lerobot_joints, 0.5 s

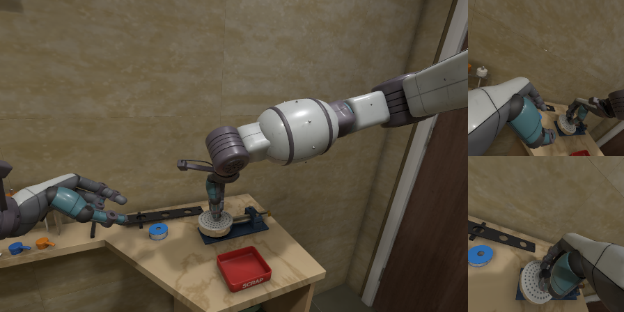R joints 77 44 -97 113 31 -88 110, 620 -171 89, 0 -2 -100, 85 -53 1, 18, tips 22 39 153, 34 77 155, 8 77 154. L joints 16 34 -14 112 79 -51 26, 578 93 194, -14 -86 -49, -98 18 -4, 29, tips 21 -24 153, 22 -92 154, 8 -54 93. Torso joints 560. Base. Camera 98 157 476, 76 -56 -33, -57 -82 6
{"right_j1.pos": 77.3, "right_j2.pos": 44.2, "right_j3.pos": -97.5, "right_j4.pos": 112.7, "right_j5.pos": 30.5, "right_j6.pos": -88.0, "right_j7.pos": 109.6, "right_grip.pos": 15, "right_thumb_x.pos": 21.9, "right_thumb_y.pos": 39.0, "right_thumb_z.pos": 152.7, "right_index_x.pos": 33.6, "right_index_y.pos": 77.4, "right_index_z.pos": 154.6, "right_middle_x.pos": 8.3, "right_middle_y.pos": 77.2, "right_middle_z.pos": 154.1, "left_j1.pos": 16.1, "left_j2.pos": 34.5, "left_j3.pos": -14.4, "left_j4.pos": 111.9, "left_j5.pos": 79.0, "left_j6.pos": -50.8, "left_j7.pos": 25.5, "left_grip.pos": 24, "left_thumb_x.pos": 20.9, "left_thumb_y.pos": -23.9, "left_thumb_z.pos": 153.2, "left_index_x.pos": 21.7, "left_index_y.pos": -92.4, "left_index_z.pos": 154.4, "left_middle_x.pos": 8.2, "left_middle_y.pos": -54.0, "left_middle_z.pos": 92.8, "t1.pos": 559.8, "forward.pos": 0.0, "left.pos": 0.0, "turn_left.pos": 0.0}

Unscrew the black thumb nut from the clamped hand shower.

{"right_j1.pos": 86.4, "right_j2.pos": 54.7, "right_j3.pos": -108.1, "right_j4.pos": 112.3, "right_j5.pos": 37.1, "right_j6.pos": -41.4, "right_j7.pos": 58.2, "right_grip.pos": 3, "right_thumb_x.pos": 23.8, "right_thumb_y.pos": 60.8, "right_thumb_z.pos": 145.9, "right_index_x.pos": 31.7, "right_index_y.pos": 66.3, "right_index_z.pos": 150.6, "right_middle_x.pos": 8.3, "right_middle_y.pos": 67.2, "right_middle_z.pos": 150.1, "left_j1.pos": 16.2, "left_j2.pos": 34.6, "left_j3.pos": -14.4, "left_j4.pos": 112.0, "left_j5.pos": 79.0, "left_j6.pos": -50.8, "left_j7.pos": 25.6, "left_grip.pos": 24, "left_thumb_x.pos": 20.7, "left_thumb_y.pos": -23.4, "left_thumb_z.pos": 153.1, "left_index_x.pos": 21.8, "left_index_y.pos": -91.7, "left_index_z.pos": 154.9, "left_middle_x.pos": 8.1, "left_middle_y.pos": -53.9, "left_middle_z.pos": 92.9, "t1.pos": 559.4, "forward.pos": -0.1, "left.pos": 0.1, "turn_left.pos": 0.0}
